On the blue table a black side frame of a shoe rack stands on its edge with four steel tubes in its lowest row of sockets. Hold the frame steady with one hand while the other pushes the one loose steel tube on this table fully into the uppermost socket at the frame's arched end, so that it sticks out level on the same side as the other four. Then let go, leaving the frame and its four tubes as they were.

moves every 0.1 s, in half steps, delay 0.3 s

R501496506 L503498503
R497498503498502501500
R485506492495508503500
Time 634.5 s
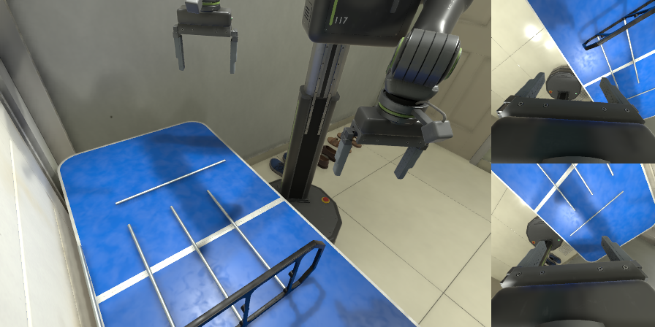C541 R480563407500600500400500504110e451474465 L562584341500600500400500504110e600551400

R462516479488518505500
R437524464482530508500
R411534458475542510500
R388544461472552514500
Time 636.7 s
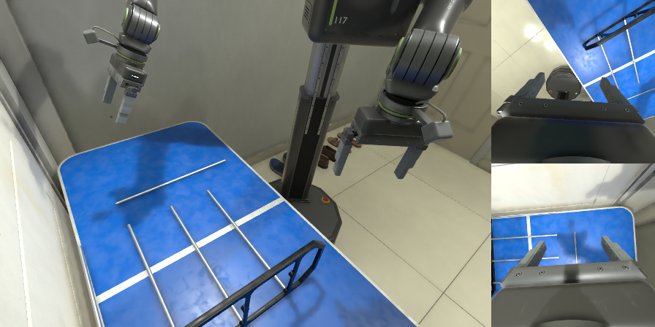C541 R421589398459587471443500582110e442507479 L562584341500600500400500503110e600551400

R503494507
hold
R503494505500500500460 L500494502498502501460
R503496505500500500460 L496486499498506501460
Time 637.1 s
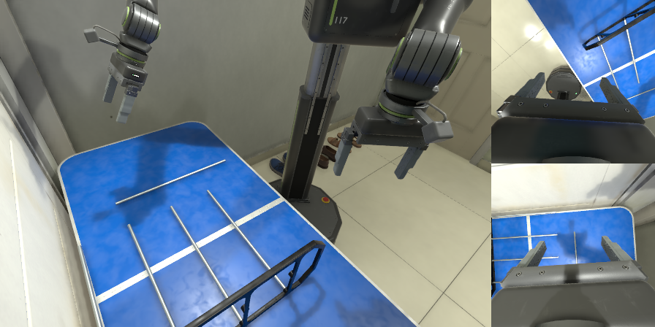C541 R421589398459587471443500582110e442505479 L562584341500600500400500503110e600551400

R503496507500500502460 L489472493495510503460
L479456485490518506500
R503494505500500500460 L472446481488524507500
R503494505500500500462 L468440478486528507460
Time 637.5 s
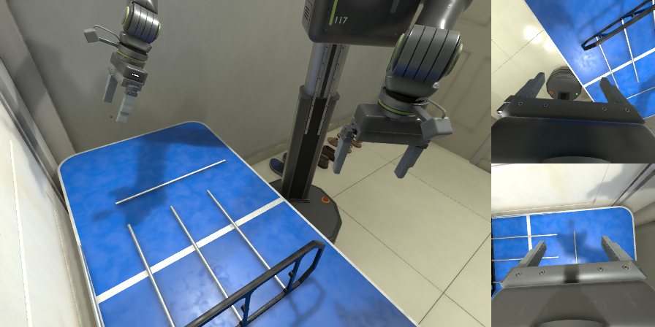C541 R421588398459587471443500582106e442504478 L561582341500600499400500507110e600551400

L468438478484530508467
L470442480484532508500
L473446483486532509500
L475452484485532511500
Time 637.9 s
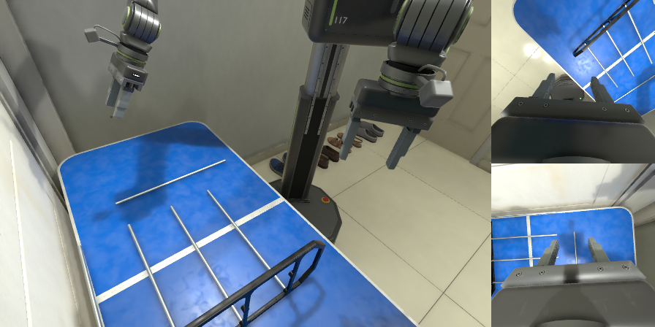C541 R421588398459587472443500582051e442504478 L554570335494599490403496525070e598544397

L477458486485532511500
L480462489484532508500
L484466490484530508500
L485472492484530508500
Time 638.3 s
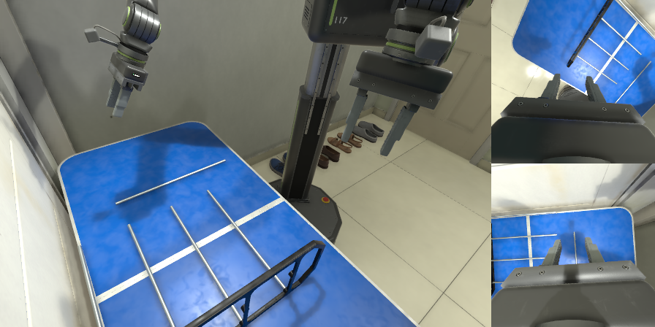C541 R421588398459587472443500582046e442504478 L548559331483597482413494549050e598537395

L489478495486530509500
L492484498486530509500
L496488499488526507500
L498492501490520506500
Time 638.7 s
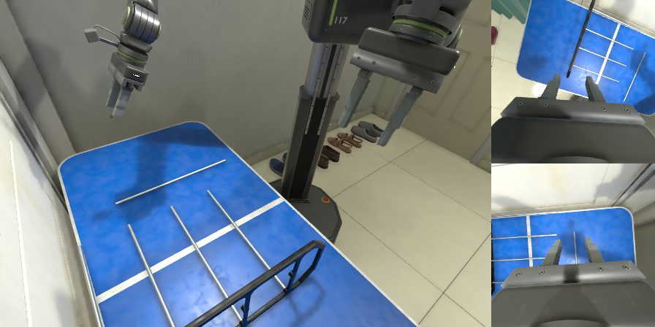C541 R421588398459587472443500582046e442504478 L543552328471592475429497571050e598536393

L500494502493514504500
L500498502495510503500
L501498502498506501500
hold
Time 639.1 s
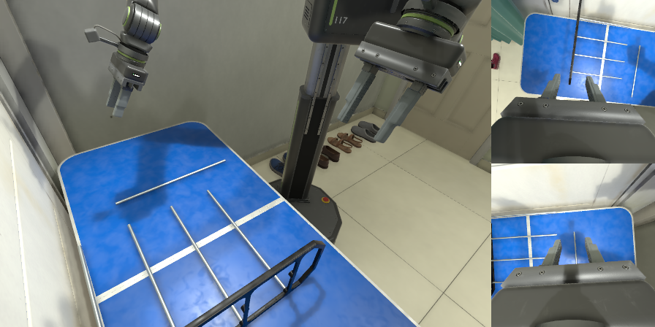C541 R421588398459587472443500582046e442504478 L542550327463589474441499581050e600538394

hold
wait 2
L505498505
L506498508
hold
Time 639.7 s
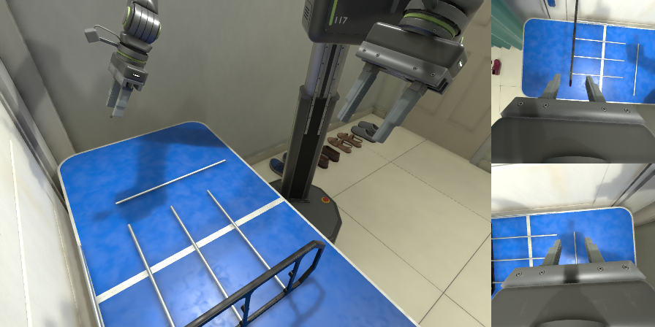C541 R421588398459587472443500582046e442504478 L542550327461588474444500583050e600539393

hold
hold
R501498506 L503500503
R501504506e499520504 L503506503e499504498
R503512507e500528502 L503516505e499514498
